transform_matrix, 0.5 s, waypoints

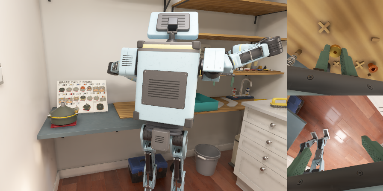R 326 -348 1117, 0 0 -100, 0 -100 0, 110. L 416 281 900, 0 0 -100, 94 -33 0, 23. Base. Camera -1109 -191 1359, 92 30 -25, 31 -95 3
right matrix: 1.000 0.000 0.000 0.326 0.000 -1.000 0.000 -0.348 0.000 0.000 -1.000 1.117; gripper: 0.110
left matrix: 0.332 0.943 -0.003 0.416 0.943 -0.332 0.004 0.281 0.003 -0.004 -1.000 0.900; gripper: 0.023
base: 0.000 0.000 0.000

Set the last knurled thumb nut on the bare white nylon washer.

right matrix: 1.000 0.000 -0.001 0.326 0.000 -1.000 -0.001 -0.348 -0.001 0.001 -1.000 1.117
left matrix: -0.215 0.977 -0.007 0.275 0.977 0.215 -0.004 0.400 -0.003 -0.008 -1.000 0.931; gripper: 0.012
